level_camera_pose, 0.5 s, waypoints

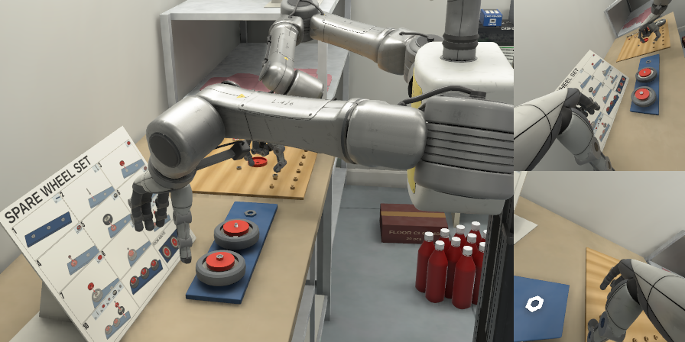R -5 611 1399, -1 100 -1, -79 0 62, 39, tips 13 13 128, 16 89 129, 7 47 80, -11 44 71. L -149 477 831, 0 100 1, 55 1 -83, 104, tips 9 10 133, 25 -112 135, 6 -113 135, -11 -113 131. Base. Camera 708, -1 41 91, 100 4 0
R499653600499600499421500562039t500500500i500500500m500500500r500500500 L463619458500600501555501417104t500500500i500500500m500500500r500500500 B500500500

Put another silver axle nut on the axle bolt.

R506659626498600501432498574038m500500499 L463619458500600500555500417104
